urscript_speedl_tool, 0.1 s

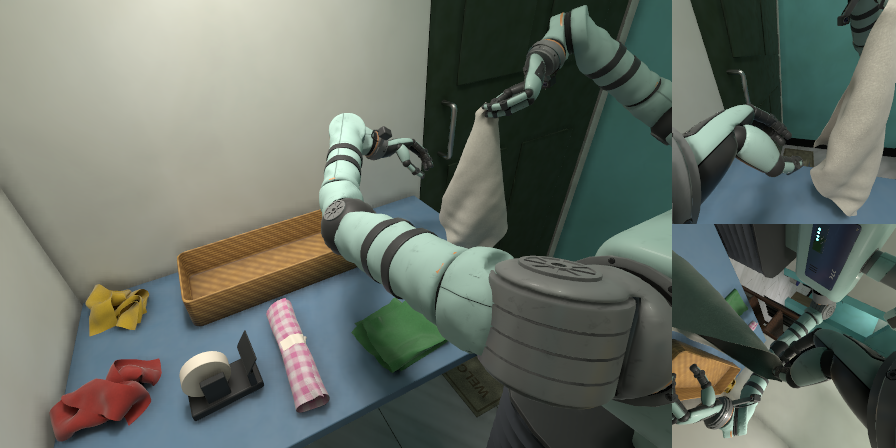R 276 217 683, -87 46 16, -9 17 -98, 0, tips 14 40 102, 18 49 105, 3 43 104. L 175 368 749, 64 70 -32, -55 13 -82, 28, tips 13 -19 104, 18 -59 105, 3 -59 105. Base. Camera 1370, -5 56 83, 100 8 0

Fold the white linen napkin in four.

speedl(in_tool([0.000, 0.000, 0.000, 0.00, 0.00, 0.00]), a=5) # right
rq_move(255) # right
set_thumb([0.000, 0.000, 0.000]) # right
set_index([0.000, 0.000, 0.000]) # right
set_middle([0.000, 0.000, 0.000]) # right
speedl(in_tool([0.019, -0.071, 0.071, -0.09, 0.01, 0.02]), a=5) # left
rq_move(168) # left
set_thumb([0.000, 0.000, 0.000]) # left
set_index([0.000, 0.000, 0.000]) # left
set_middle([0.000, 0.000, 0.000]) # left
set_base([0.000, 0.000, 0.00])
